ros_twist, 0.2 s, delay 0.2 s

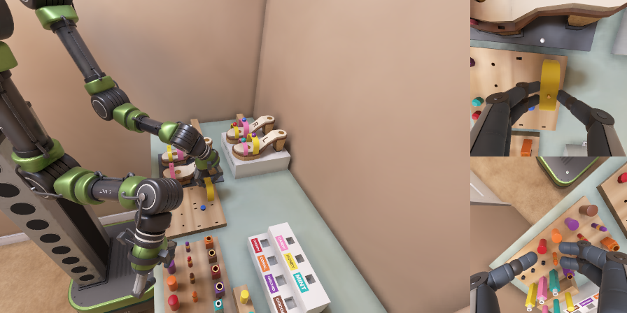R 302 -474 948, 0 1 -100, 58 81 0, 28, tips 0 -24 129, 12 22 130, -12 22 131. L 497 -144 891, 0 0 -100, 100 0 0, 21, tips 0 19 144, 12 -19 146, -12 -19 146. Base. Camera 389 -747 1539, 25 72 -64, 96 -29 5

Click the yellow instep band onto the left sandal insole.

right_twist: {linear: {x: 0.000, y: 0.000, z: 0.000}, angular: {x: 0.00, y: 0.00, z: 0.00}}
right_gripper: {position: 0.028}
right_thumb: {thumb_x: 0.000, thumb_y: 0.000, thumb_z: 0.000}
right_index: {index_x: 0.000, index_y: 0.000, index_z: 0.000}
right_middle: {middle_x: 0.000, middle_y: 0.000, middle_z: 0.000}
left_twist: {linear: {x: -0.011, y: 0.008, z: 0.082}, angular: {x: 0.00, y: 0.00, z: 0.00}}
left_gripper: {position: 0.006}
left_thumb: {thumb_x: 0.000, thumb_y: 0.000, thumb_z: 0.000}
left_index: {index_x: 0.000, index_y: 0.000, index_z: 0.000}
left_middle: {middle_x: 0.000, middle_y: 0.000, middle_z: 0.000}
cmd_vel: {linear: {x: 0.000, y: 0.000}, angular: {z: 0.00}}
